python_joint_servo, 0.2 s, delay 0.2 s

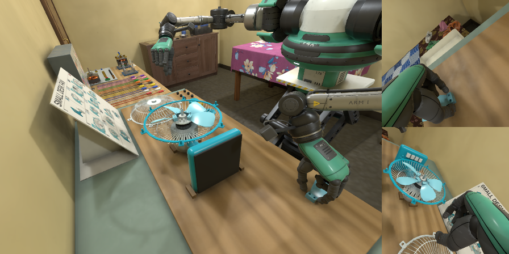R joints 93 80 -83 98 123 -51 -43, 525 -303 1035, 16 20 -97, 61 75 26, 17, tips 15 25 124, 15 69 125, 7 44 74, -10 41 66, -21 39 59. L joints 84 52 -98 112 59 -112 152, 424 277 854, -1 4 -100, 2 -100 -4, 14, tips 15 -25 125, 15 -65 126, 7 -43 74, -10 -40 66, -21 -40 59. Torso joints 258. Base. Camera 773 372 1246, -36 -74 -57, -87 48 -9
right.servo_j([1.617, 1.401, -1.446, 1.718, 2.145, -0.897, -0.758])
right.gripper.move(0.017)
right.move_thumb(0.015, 0.025, 0.124)
right.move_index(0.015, 0.069, 0.125)
right.move_middle(0.007, 0.044, 0.074)
right.move_ring(-0.010, 0.041, 0.066)
right.move_little(-0.021, 0.039, 0.059)
left.servo_j([1.465, 0.906, -1.714, 1.954, 1.022, -1.948, 2.650])
left.gripper.move(0.014)
left.move_thumb(0.015, -0.025, 0.125)
left.move_index(0.015, -0.065, 0.126)
left.move_middle(0.007, -0.043, 0.074)
left.move_ring(-0.010, -0.040, 0.066)
left.move_little(-0.021, -0.040, 0.059)
torso.move(0.258)
base.move(0.000, 0.000, 0.000)

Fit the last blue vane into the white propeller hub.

right.servo_j([1.616, 1.400, -1.446, 1.717, 2.146, -0.897, -0.759])
right.move_index(0.015, 0.068, 0.125)
right.move_middle(0.006, 0.044, 0.074)
left.servo_j([1.454, 0.901, -1.718, 1.945, 1.011, -1.936, 2.653])
left.gripper.move(0.000)
left.move_thumb(0.015, -0.030, 0.125)
left.move_index(0.016, -0.056, 0.125)
left.move_middle(0.006, -0.043, 0.075)
